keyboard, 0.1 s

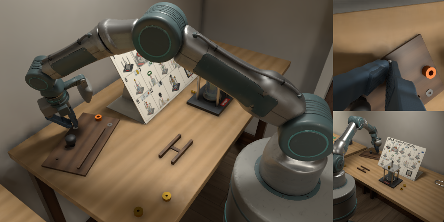R -327 659 761, 7 96 26, 87 -19 45, 2. Base. Camera 695, 0 62 78, 100 0 0

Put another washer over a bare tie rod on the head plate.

> a2 f3 w4 z4
